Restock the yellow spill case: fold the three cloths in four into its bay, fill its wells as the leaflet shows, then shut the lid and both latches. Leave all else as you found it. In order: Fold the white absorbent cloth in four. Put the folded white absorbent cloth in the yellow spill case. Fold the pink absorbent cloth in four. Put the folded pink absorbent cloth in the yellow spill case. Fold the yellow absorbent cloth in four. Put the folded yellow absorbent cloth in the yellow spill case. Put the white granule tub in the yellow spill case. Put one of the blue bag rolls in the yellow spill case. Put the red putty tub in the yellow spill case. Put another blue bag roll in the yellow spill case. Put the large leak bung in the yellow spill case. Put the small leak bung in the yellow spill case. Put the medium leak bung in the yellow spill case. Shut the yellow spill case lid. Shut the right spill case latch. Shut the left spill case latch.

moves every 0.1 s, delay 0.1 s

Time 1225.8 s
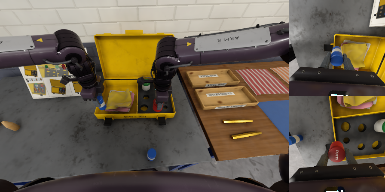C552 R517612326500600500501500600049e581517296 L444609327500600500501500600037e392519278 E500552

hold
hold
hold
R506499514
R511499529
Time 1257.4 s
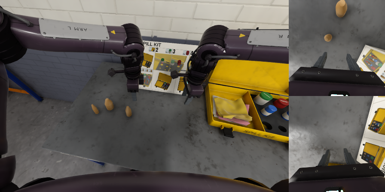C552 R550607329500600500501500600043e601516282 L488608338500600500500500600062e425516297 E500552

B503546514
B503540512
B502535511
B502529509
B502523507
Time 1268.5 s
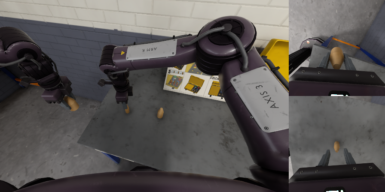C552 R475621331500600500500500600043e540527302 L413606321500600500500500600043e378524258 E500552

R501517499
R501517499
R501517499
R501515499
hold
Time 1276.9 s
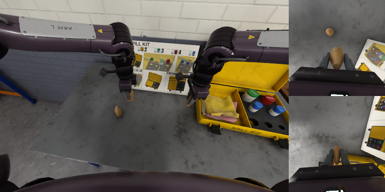C552 R554607326500600500500500600022e606514277 L480606336500600500500500600043e421514295 E500552

B494437480
B493436479
B493436479
B494435479
B494436479
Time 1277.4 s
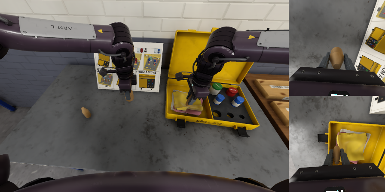C552 R554607326500600500500500600022e606514277 L480606336500600500500500600043e421514295 E500552

B494437480
B494438480
B494440481
B494442481
B495445482
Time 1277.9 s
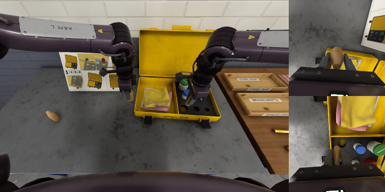C552 R554607326500600500500500600022e606514277 L480606336500600500500500600043e420514295 E500552

B496449484
B496452485
B496456486
B496461487
B497465488
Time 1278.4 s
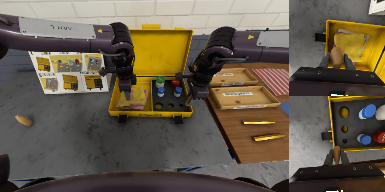C552 R554607326500600500500500600022e605514277 L479606336500600500500500600043e420514295 E500552

B497470490
B498475492
B499481494
B499487496
B499492498
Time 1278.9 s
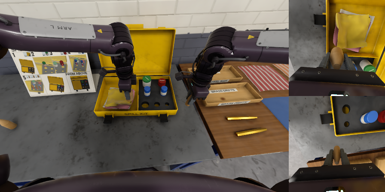C552 R554607326500600500500500600022e605514278 L479606336500600500500500600043e420514295 E500552

hold
hold
hold
hold
hold
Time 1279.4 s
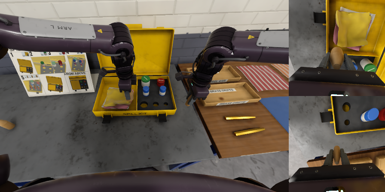C552 R555607326500600500500500600022e606514277 L480606336500600500500500600043e421514295 E500552

L518502501
L534506504
L538508504500499500500
L533508504
L522509502
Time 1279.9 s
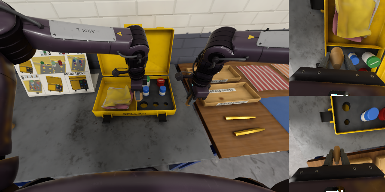C552 R554607326500600500500500600022e605514277 L494610338500600500499500600043e434518300 E500552

L513509501
L506510500
L501511499500499500500
L499512498
L499512499e504505502
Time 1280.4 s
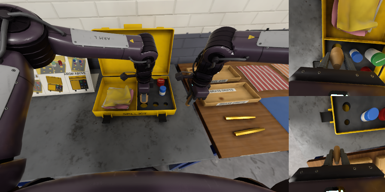C552 R554607326500600500500500600022e606514277 L499616339500600500498500600043e438522302 E500552

L499513499
L499513499
L498508499
hold
hold
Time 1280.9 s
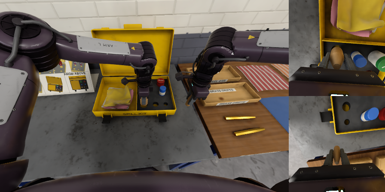C552 R554607326500600500500500600022e606514277 L498622339500600500498500600043e439524303 E500552

hold
hold
hold
L497499498
hold
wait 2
